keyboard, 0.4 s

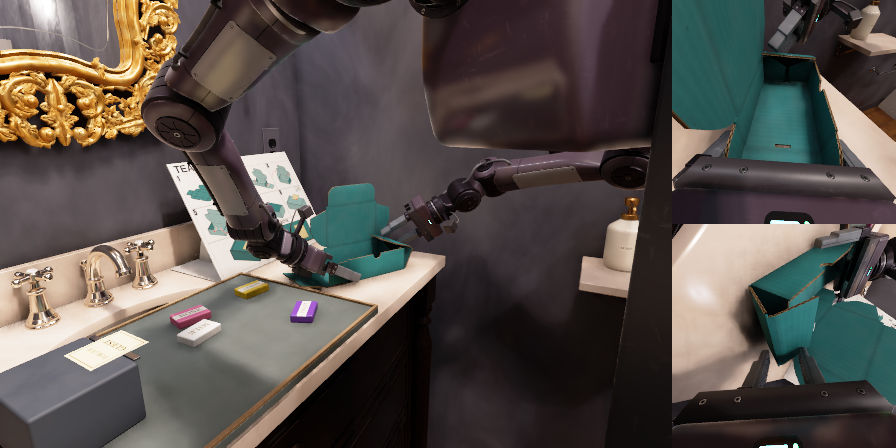R 133 286 984, -83 54 13, -54 -77 -34, 40. L 3 327 874, 74 51 45, 52 0 -85, 106. Base. Camera 344, -1 24 97, 100 3 0

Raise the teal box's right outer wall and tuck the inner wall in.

R> a20 f1 s8 i9 e2 l11 L> x2
